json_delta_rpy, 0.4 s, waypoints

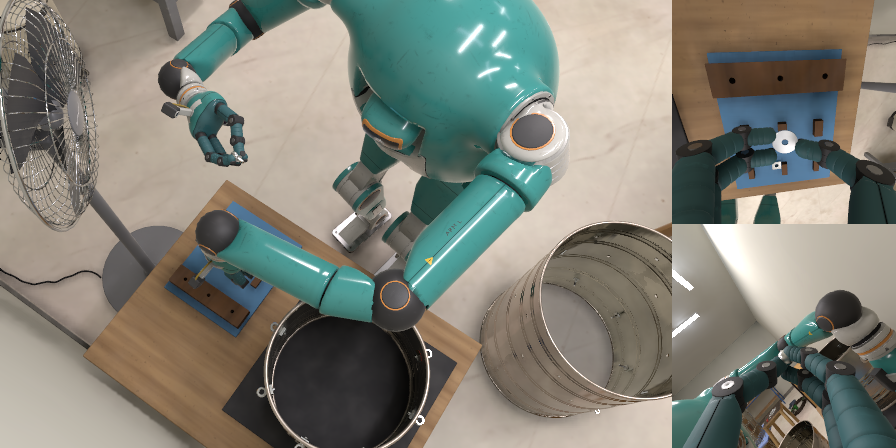R 407 -99 304, 14 95 29, 72 11 -68, 0, tips 0 -4 145, 12 8 147, -12 3 145. L 516 -37 65, -1 -11 -99, 14 -98 11, 17, tips 0 19 130, 12 -16 131, -12 -14 131. Base. Camera 644 344 1253, -27 -24 -93, -74 68 4

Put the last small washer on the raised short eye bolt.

{"right": {"position": {"x": -0.1, "y": 0.2, "z": -0.1}, "thumb": {"thumb_x": 0.0, "thumb_y": 10.4, "thumb_z": -5.1}, "index": {"index_x": 0.0, "index_y": -12.3, "index_z": -5.2}, "middle": {"middle_x": 0.0, "middle_y": -4.6, "middle_z": -1.8}}, "left": {"position": {"x": -41.2, "y": 1.8, "z": 99.6}, "rotation": {"roll": -23.9, "pitch": 0.5, "yaw": 2.5}, "grip": 0.02, "thumb": {"thumb_x": 0.0, "thumb_y": -3.0, "thumb_z": -2.0}, "index": {"index_x": 0.0, "index_y": 2.9, "index_z": -1.2}, "middle": {"middle_x": 0.0, "middle_y": 2.9, "middle_z": -1.2}}, "base": {"forward": -0.1, "left": 0.0, "turn_left": 0.0}}
